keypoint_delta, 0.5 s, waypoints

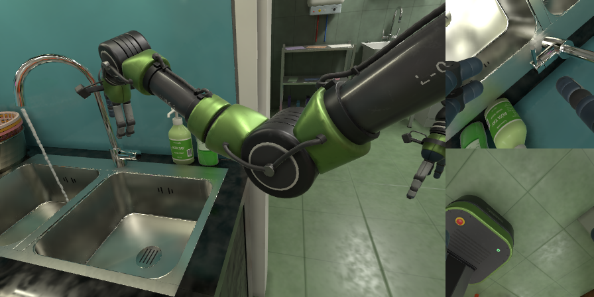R 537 459 562, -1 100 2, 81 0 58, 126, tips 0 -75 146, 12 74 147, -12 74 147. L -296 224 598, -33 90 28, -54 -42 73, 66, tips 0 42 146, 12 -41 147, -12 -41 147. Camera 1270, -4 48 88, 100 8 0

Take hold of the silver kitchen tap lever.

R500560500 L500500500498498503503502496t500500500i500500500m500500500
